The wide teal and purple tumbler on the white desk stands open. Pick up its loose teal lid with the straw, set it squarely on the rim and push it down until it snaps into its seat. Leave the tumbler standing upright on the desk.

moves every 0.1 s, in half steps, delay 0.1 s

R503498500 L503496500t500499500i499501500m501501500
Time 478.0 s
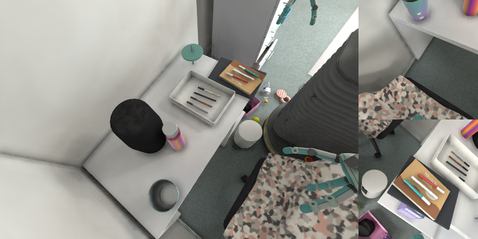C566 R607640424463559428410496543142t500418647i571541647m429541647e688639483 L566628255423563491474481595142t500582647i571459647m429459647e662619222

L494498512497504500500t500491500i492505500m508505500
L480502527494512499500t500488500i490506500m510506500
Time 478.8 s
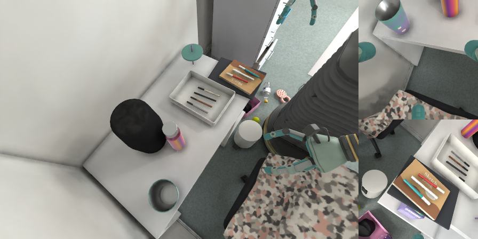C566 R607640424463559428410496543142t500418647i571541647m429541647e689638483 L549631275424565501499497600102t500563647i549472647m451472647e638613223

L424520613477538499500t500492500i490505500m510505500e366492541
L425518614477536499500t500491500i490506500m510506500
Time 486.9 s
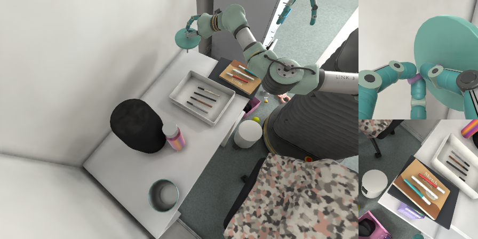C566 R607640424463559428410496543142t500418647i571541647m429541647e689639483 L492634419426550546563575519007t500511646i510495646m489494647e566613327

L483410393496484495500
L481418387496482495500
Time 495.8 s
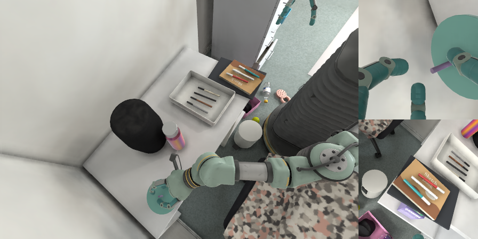C566 R607640424463559428410496543142t500418647i571541647m429541647e689639483 L462651247421553471528575560051t500547649i523486647m477487647e580618262

L572398524494500519500t500489497
L579428526496500515500t500493499
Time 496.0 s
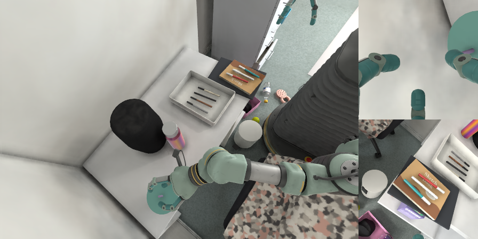C566 R607640424463559428410496543142t500418647i571541647m429541647e689639483 L467641248418548470523578559055t500539647i529483647m471483647e586616254

L575452527
L553472518499500506500
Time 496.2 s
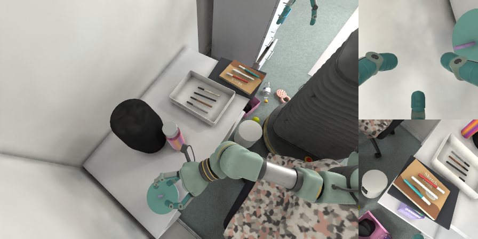C566 R607640424463559428410496543142t500418647i571541647m429541647e689639483 L474637251416544469520579558055t500536647i530482647m470482647e591616249

L530486510
L511494505
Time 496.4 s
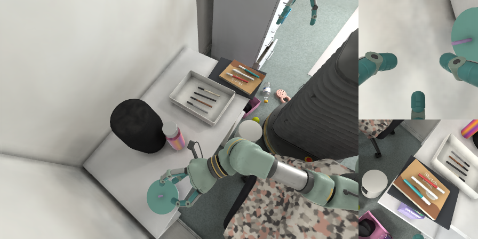C566 R607640424463559428410496543142t500418647i571541647m429541647e689639483 L477635252415544469520579558054t500535647i530482647m470482647e593616246

hold
hold
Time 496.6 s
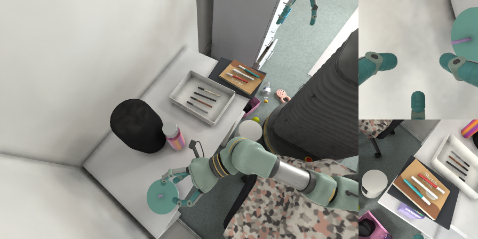C566 R607640424463559428410496543142t500418647i571541647m429541647e689639483 L477635252416544469520579558054t500535647i530482647m470482647e593616246

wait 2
L504496502
L505496504
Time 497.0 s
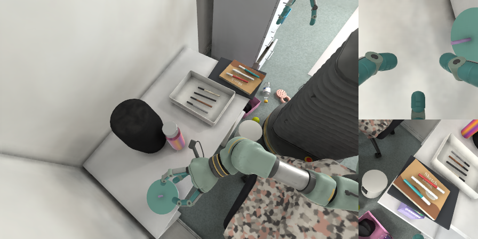C566 R607640424463559428410496543142t500418647i571541647m429541647e689639483 L477635252416544469520579558054t500535647i530482647m470482647e593616246

hold
L504496502
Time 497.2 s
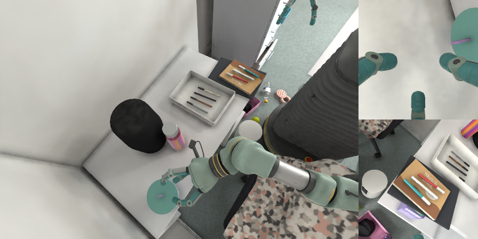C566 R607640424463559428410496543142t500418647i571541647m429541647e689639483 L477635252416544469520579558054t500535647i530482647m470482647e593616246

hold
hold
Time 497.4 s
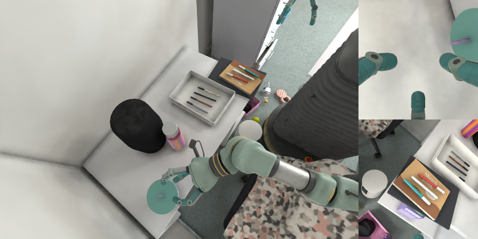C566 R607640424463559428410496543142t500418647i571541647m429541647e689639483 L477635252416544469520579558054t500535647i530482647m470482647e593616246

hold
hold
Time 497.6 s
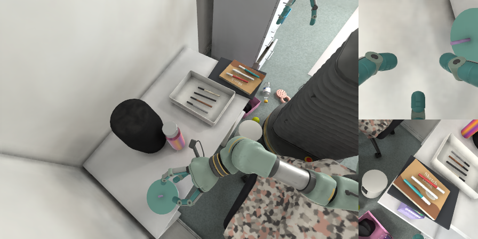C566 R607640424463559428410496543142t500418647i571541647m429541647e689639483 L477635252416544469520579558054t500535647i530482647m470482647e593616246

hold
hold
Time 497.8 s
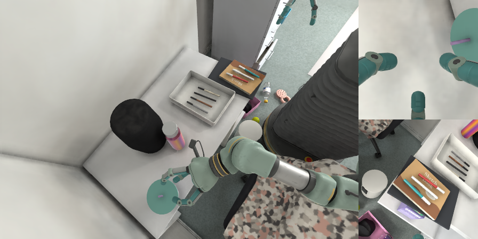C566 R607640424463559428410496543142t500418647i571541647m429541647e689639483 L477635252416544469520579558054t500535647i530482647m470482647e593616246

hold
hold
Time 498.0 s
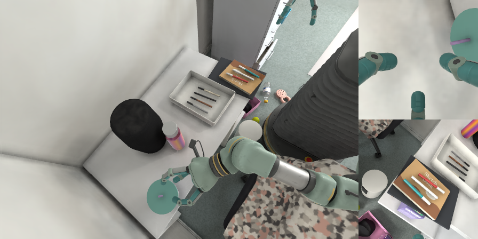C566 R607640424463559428410496543142t500418647i571541647m429541647e689639483 L477635252416544469520579558054t500535647i530482647m470482647e593616246

done
